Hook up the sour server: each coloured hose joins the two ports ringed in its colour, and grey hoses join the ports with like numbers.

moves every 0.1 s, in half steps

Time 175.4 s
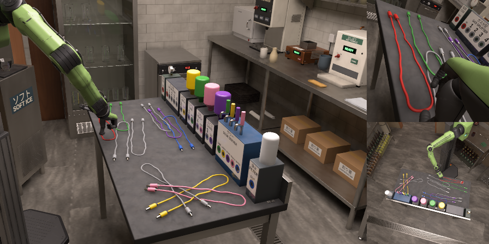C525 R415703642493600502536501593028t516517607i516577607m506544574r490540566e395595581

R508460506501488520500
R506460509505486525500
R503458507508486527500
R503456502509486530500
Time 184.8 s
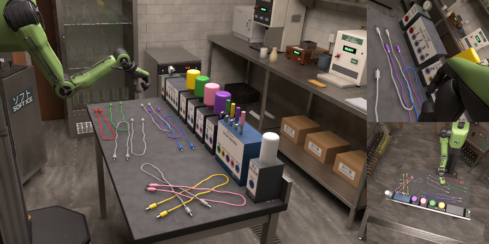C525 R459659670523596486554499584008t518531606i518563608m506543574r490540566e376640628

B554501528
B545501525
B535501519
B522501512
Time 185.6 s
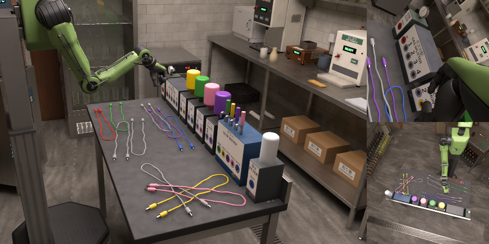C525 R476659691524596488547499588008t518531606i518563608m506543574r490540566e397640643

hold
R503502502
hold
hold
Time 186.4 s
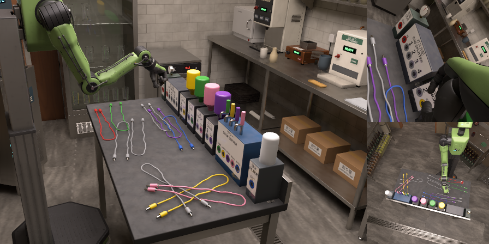C525 R476661691524596488547499588008t518531606i518563608m506543574r490540566e397642642

R500546500e498542499
R500552500e497544498
R500548500e498542499
R500542500e498542499
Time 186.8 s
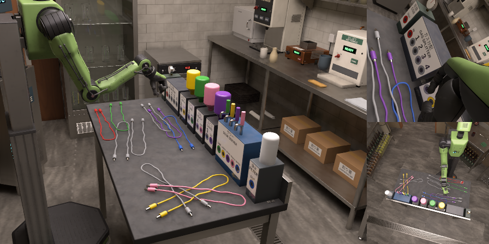C525 R476672691524596487547500588008t518531606i518563608m506543574r490540566e397651642

R500540500e500542500
R500540500e500542500
R500540500e500542500
R500540500e500542500
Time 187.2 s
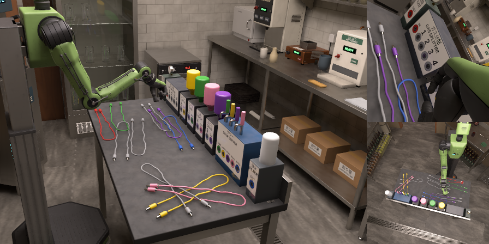C525 R476681691524596487547500588008t518531606i518563608m506543574r490540566e397660642

R500540500e500542500
R500532500e503540502
R500516500e503528502
hold
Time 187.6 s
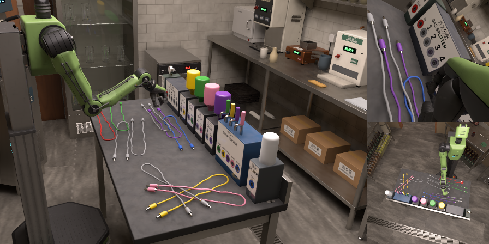C525 R476688691524596488547499588008t518531606i518563608m506543574r490540566e397669642

R499500502
hold
hold
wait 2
R501500503
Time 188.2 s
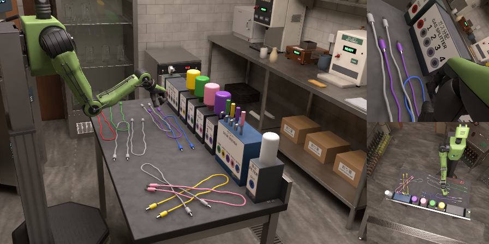C525 R476688691524596488547499588008t518531606i518563608m506543574r490540566e397669643

hold
R500500500
hold
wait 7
B500500505
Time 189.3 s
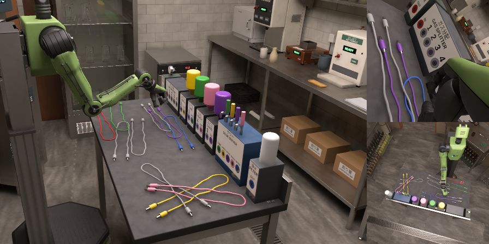C525 R476688691524596488547499588008t518531606i518563608m506543574r490540566e397668643

B500500519
R499500502 B500500536
R499500504 B500500546
B500500543
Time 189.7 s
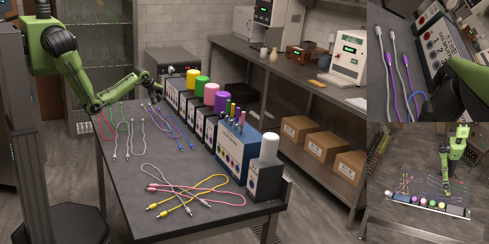C525 R471688703525596490539499592008t518531606i518563608m506543574r490540566e397668648

B500500528
hold
R501500496
hold
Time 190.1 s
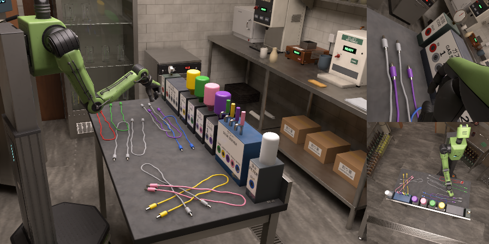C525 R468688710526596491534499594008t518531606i518563608m506543574r490540566e397668651

hold
hold
hold
hold
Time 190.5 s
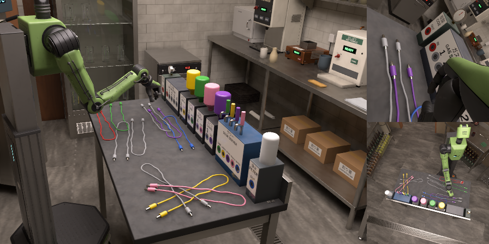C525 R469688710526596491535499594008t518531606i518563608m506543574r490540566e397668651

R523512508499500497500
R547524519498502496500
R564530523497502493500
R569532522497502493500
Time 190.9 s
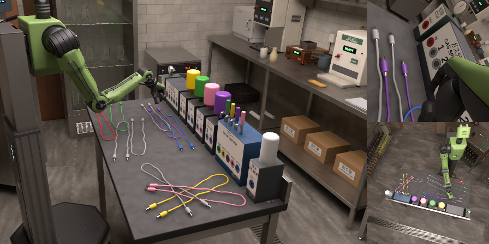C525 R477692713528595489535500594008t518531606i518563608m506543574r490540566e403666652

R562528515497502493500
R547520509499502494500
R527510503
hold
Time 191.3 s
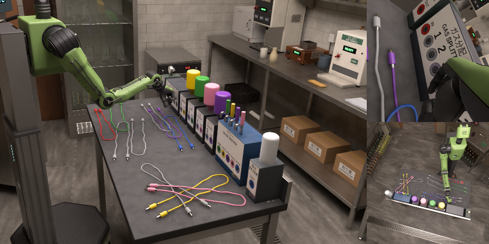C525 R488697715531594487537501593008t518530606i518563608m506543574r490540566e411663653

R500500500
hold
R498500499500500500500
R494500487
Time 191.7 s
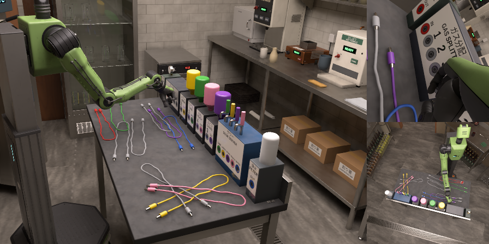C525 R488697715532594487537500593008t518530606i518563608m506543574r490540566e411663653

R490502475498502499500
R487500465497502498500
R487500462
R489500466
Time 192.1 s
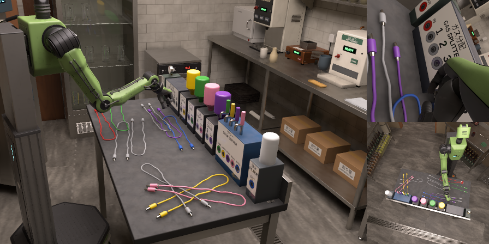C525 R485697708532593485538501593008t518530606i518563608m506543574r490540566e407666648

R490500475498502499500
R494500487
hold
hold
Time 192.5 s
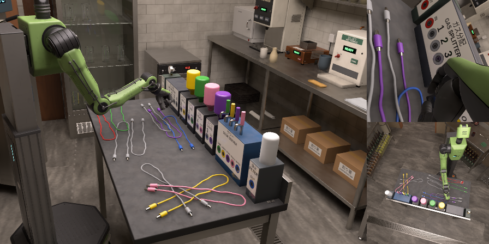C525 R484697705533593485539502592008t518530606i518563608m506543574r490540566e406668646

R511512509t500498500i499503500
R522524522502502501500
R527532528
R527538528502502501500
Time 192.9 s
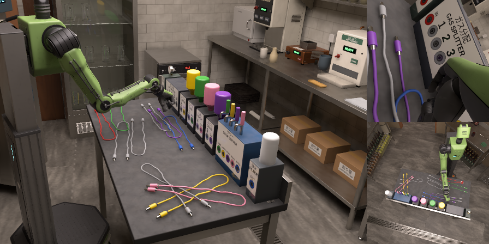C525 R488701708532594485540502592011t518529606i517566608m506543574r490540566e409666648

R522538524
R517536518
R510532514
R506530509502502501500
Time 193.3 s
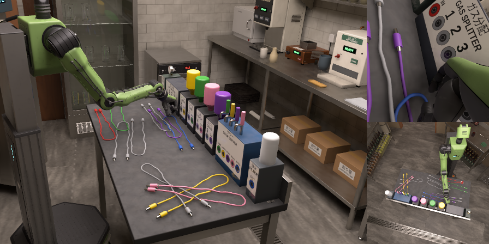C525 R492709712531594485540501592011t518529606i517566608m506543574r490540566e413663651

R504524505
R501520503
hold
hold
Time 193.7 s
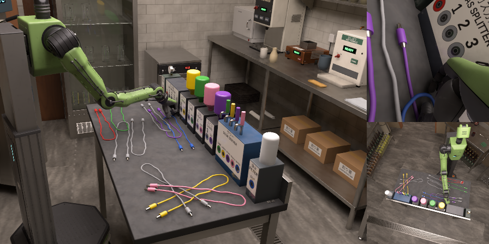C525 R492714713531594485541501591011t518529606i517566608m506543574r490540566e414662651

R500500500
Rr500501501
Rt500504500i501495500
Rt500505500
Ri501495500
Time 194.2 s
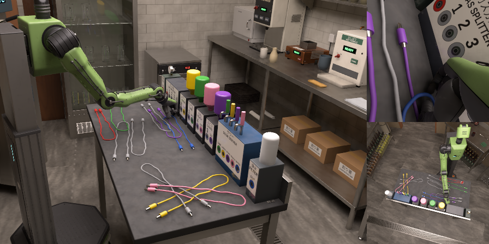C525 R492714713531594485541501591006t518532606i518562608m506543574r490540566e413663651

Ri501495500
Ri500495500
Rt500501500i500495500
Rt500503500i500494500
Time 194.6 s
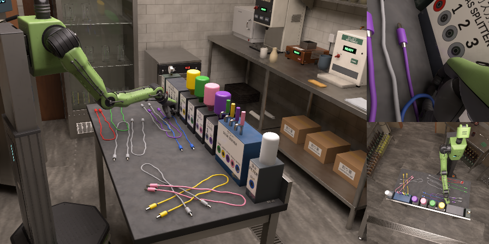C525 R492714713531594485541501591000t518534606i519556608m506543574r490540566e413663651

Rt500503500i501494499
Rt500503500i501494499
Rt500504500i501494498
Rt500501500i500499499
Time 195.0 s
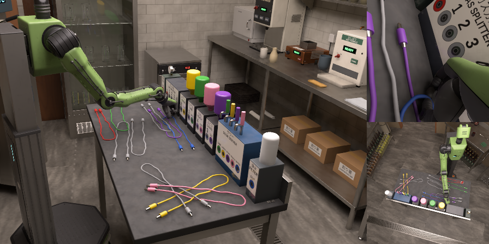C525 R492714713531594485541501591000t518536607i519553610m506543574r490540566e413663651

Rt500503498i501496497r500500499
Rt500505497i501493496m500500497r500500497
hold
Rm500500497r500500497
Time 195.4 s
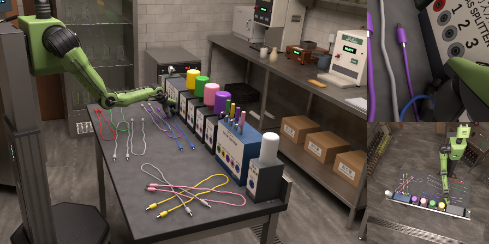C525 R492714713531594485541501591000t518536607i519553609m506543571r490540563e414662651

Rt500503498i501495497m500500497r500500497
Ri501496497m500500497
Rr500501498
hold
hold
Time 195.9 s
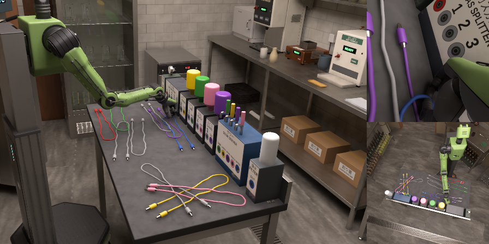C525 R492714713531594485541501591000t518535606i519553609m506543568r490541560e414662651

R500494500
R500488500
R500482500r500500501
R500476500
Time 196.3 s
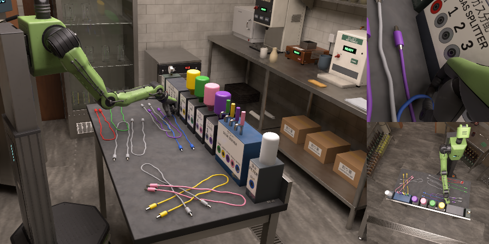C525 R492711713531594485541501591000t518535606i519553609m506543568r490541560e414662651

R500466500
R500464500
R500476500
hold
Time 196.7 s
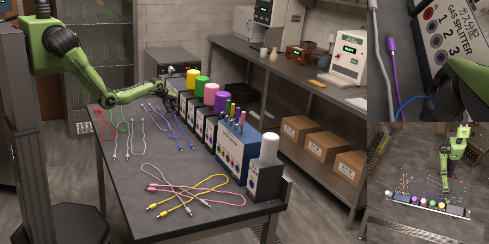C525 R492705713531594485541501591000t518535606i519553609m506543568r490541561e414662651

hold
hold
R494482498504506505500
R488462497504512512500
R480446494505518518500
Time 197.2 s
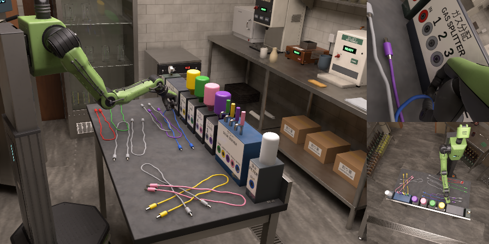C525 R491702713528595486544501590000t518535606i519553609m506543568r490541561e414662652

R477436492507520519500
R475434491508520517500
R473432490507518514500
R470432487507514512500
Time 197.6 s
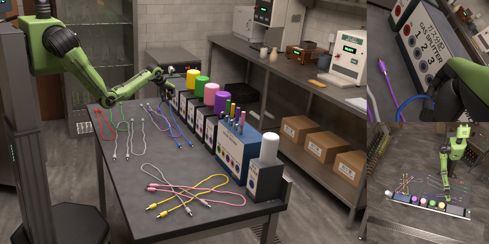C525 R485687711512599489557502582000t518535606i519553608m506543568r490541561e414662652

R469432489506510509500t500504498i501495497m500501499r500500499
R470432487507510507500
R472430488507512507500t500505498i501494497m500501498r500501498
R476430489507512507500m500500498
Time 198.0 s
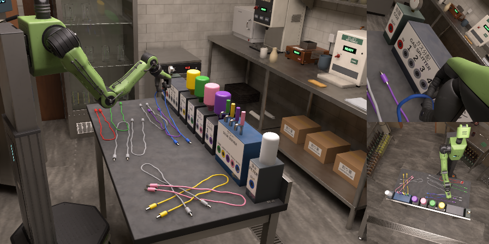C525 R478672708506600494564501577000t518535606i519552608m506544567r490542560e413662654

R482430491507514507500m500500498r500501498
R487428494508512506500
R493424496508510503500t500504498i501495497
R497424498508506498500t500503499i501496498m500500501r500500501
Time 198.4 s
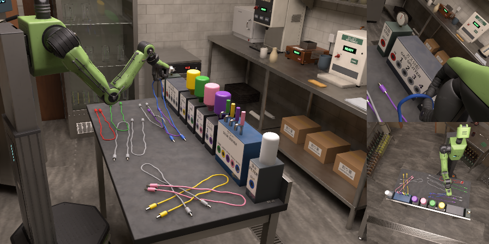C525 R475658707502600500570499572000t518535606i519552609m506544565r490542558e417658657

R499426497510504492500r500499502
R499426497512504489500m500500502
R498426496513504487500
R498428496514504486500
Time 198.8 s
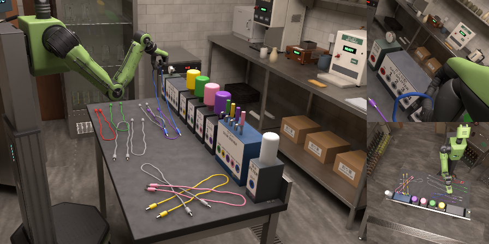C525 R475639706510599509572487568000t518535607i519552609m506544567r490542560e421654660

R498438496514504486500t500504498
R498448496513502487500
R498460496509502489500
R499478497
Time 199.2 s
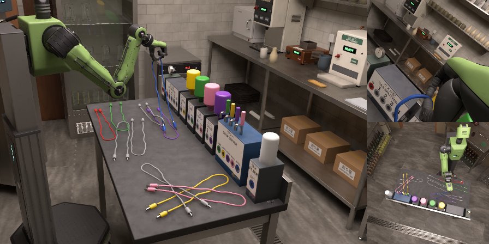C525 R475628706520596518571473565000t518535607i519552609m506544567r490541560e423652661

R500492500501500498500
hold
Rt500505498i501495497
Rm500500499r500500499
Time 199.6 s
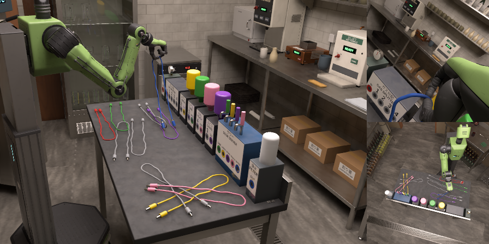C525 R475627706520596519571472565000t518535607i519552609m506544567r490541560e423652661

Rm500500498
Rr500501498
R500496500
R500486500m500500499e500488500
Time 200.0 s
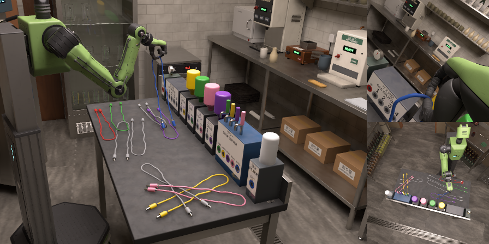C525 R475626706520596519571472565000t518535607i520552609m506544565r490542558e423651661

R500472500e498472499
R498458499e498460499
R498450499e503452502
R500446500e505452503
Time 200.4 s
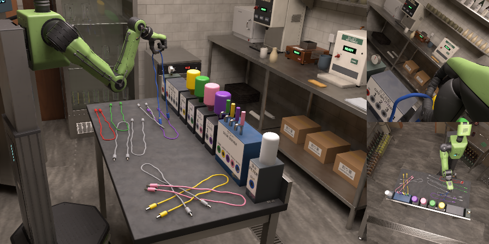C525 R475618705521596519571472565000t518535607i520552609m506544565r490542557e424643662

R500454500e502456501
R500458500e500458500
R500460500e498460499
R500456500e500458500
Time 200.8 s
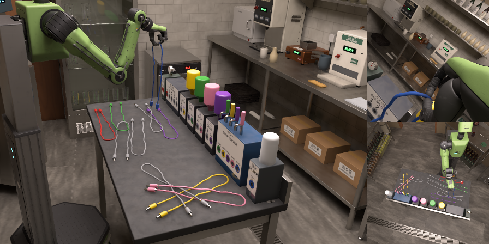C525 R475608706520596519571472565000t518535607i520552609m506544565r490542557e424633662

R500458500e500458500
R500458500e500460500
R500462500e498462499
R498468499e493466496
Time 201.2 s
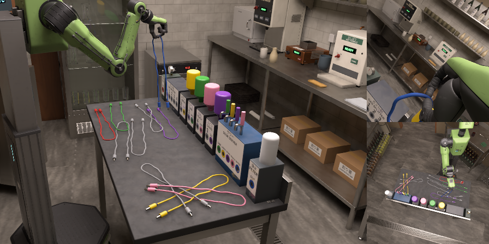C525 R475599706520596518571472565000t518535607i520552609m506544565r490542557e424624662

R497484501e492482494
hold
hold
hold
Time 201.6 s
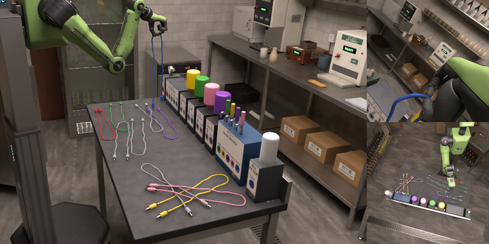C525 R475597705520596519571472565000t518535607i520552609m506544565r490542557e423622661

hold
hold
hold
R500498500
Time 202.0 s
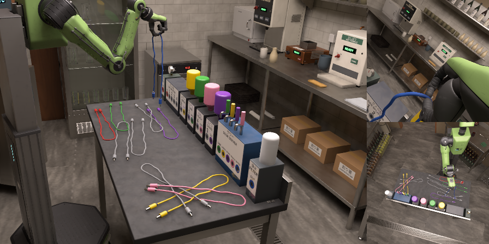C525 R475597706520596519571472565000t518535607i520552609m506544565r490542557e423622661

hold
hold
hold
hold
